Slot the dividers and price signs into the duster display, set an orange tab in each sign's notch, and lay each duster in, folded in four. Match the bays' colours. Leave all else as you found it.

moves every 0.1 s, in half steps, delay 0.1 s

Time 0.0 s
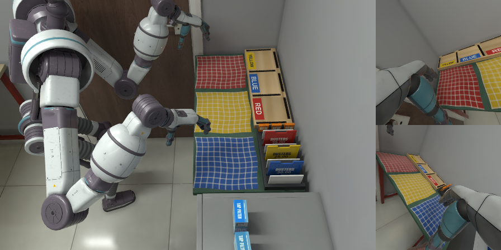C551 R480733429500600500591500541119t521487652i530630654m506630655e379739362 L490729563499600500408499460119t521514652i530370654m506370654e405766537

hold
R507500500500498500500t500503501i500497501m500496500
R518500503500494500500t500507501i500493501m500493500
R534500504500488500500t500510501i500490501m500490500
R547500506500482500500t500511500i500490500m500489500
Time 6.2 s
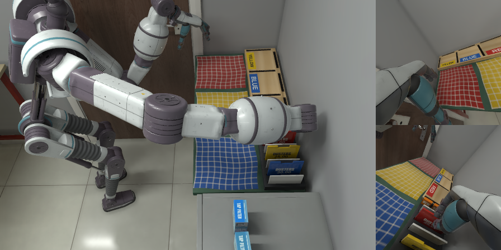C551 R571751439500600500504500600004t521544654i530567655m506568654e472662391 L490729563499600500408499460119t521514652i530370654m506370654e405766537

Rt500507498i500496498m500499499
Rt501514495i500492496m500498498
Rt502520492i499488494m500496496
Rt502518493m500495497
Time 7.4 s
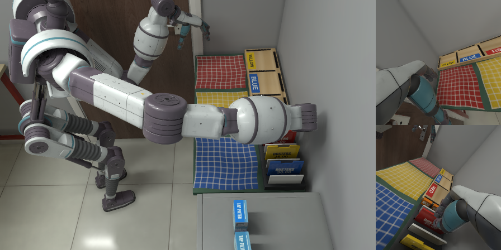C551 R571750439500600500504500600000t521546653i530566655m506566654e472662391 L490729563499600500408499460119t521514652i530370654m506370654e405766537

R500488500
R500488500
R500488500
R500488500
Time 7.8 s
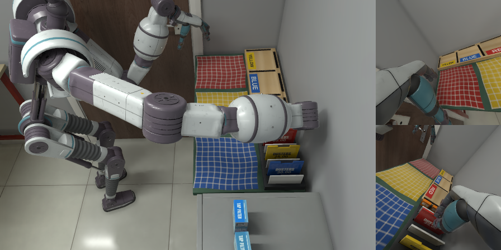C551 R571747440500600500503500600000t521546653i530566655m506566654e471661391 L490729563499600500408499460119t521514652i530370654m506370654e405766537

R498488499
R498488499
R500488500
R500488500
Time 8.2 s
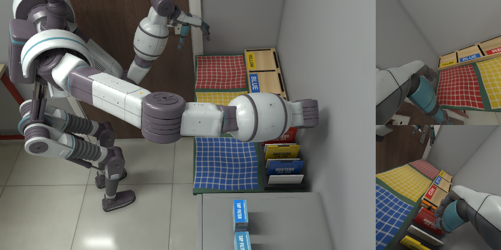C551 R571745439500600500503500600000t521546653i530565655m506567654e471660390 L490729563499600500408499460119t521514652i530370654m506370654e405766537

R500488500
R500488500
R500488503
R500490503
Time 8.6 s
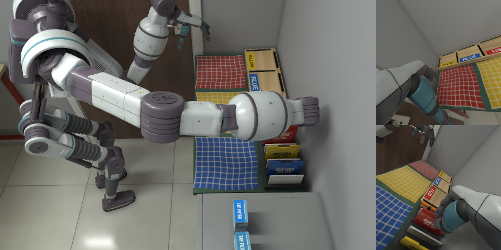C551 R571742439500600500503500600000t521546653i530565655m506567654e471659390 L490729563499600500408499460119t521514652i530370654m506370654e405766537

R500494500
hold
hold
hold
R499490502
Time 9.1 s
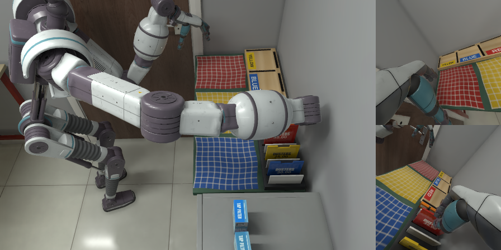C551 R571741439500600500503500600000t521546653i530565655m506567654e470659390 L490729563499600500408499460119t521514652i530370654m506370654e405766537

R497478500
R496464499
R494454501
R493444503501502498500
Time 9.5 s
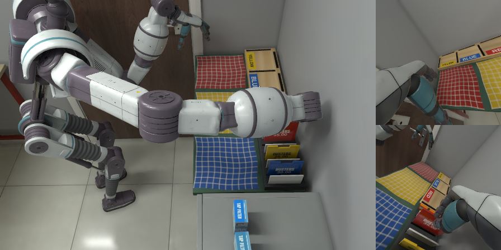C551 R571736439500600500503500600000t521546653i530565655m506567654e469657389 L490729563499600500408499460119t521514652i530370654m506370654e405766537

R492444504501504498500
R491454509503508500500
R492468514503514500500
R491484520504520498500
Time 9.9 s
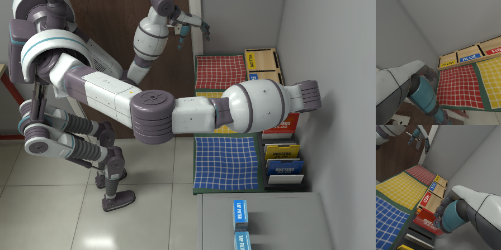C551 R569725441501600501508499600000t521546653i530565655m506567654e466653386 L490729563499600500408499460119t521514652i530370654m506370654e405766537

R488494524507524497500
R488498524507526497500
R490498525507526497500
R490498527507526497500
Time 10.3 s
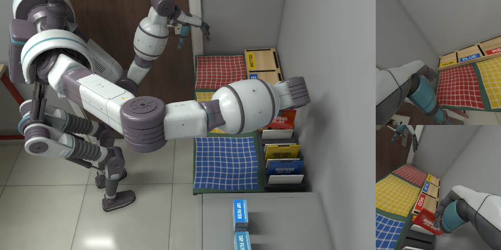C551 R567724446503600504525495597000t521546653i530565655m506567654e460653380 L490729563499600500408499460119t521514652i530370654m506370654e405766537

R488500528507526497500
R488500528507526497500
R487500525507526497500
R487500525505526496500
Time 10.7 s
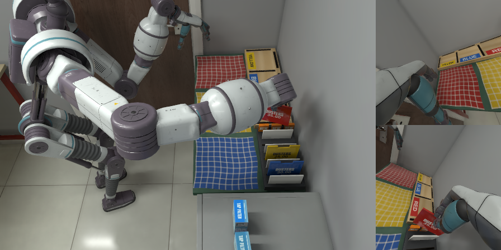C551 R565724452505600508544491589000t521546653i530565655m506567654e455653375 L490729563499600500408499460119t521514652i530370654m506370654e405766537

R489500526505526496500
R489498526508526496500
R489500526507526497500
R490500527505526496500
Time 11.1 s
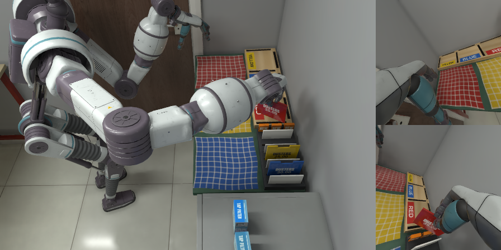C551 R563724458509599510560486578000t521546653i530565655m506567654e451653371 L490729563499600500408499460119t521514652i530370654m506370654e405766537

R494502530505526496500
R498504530505526496500e498468506
R504506530503526495500e506456516
R510508531503526492500
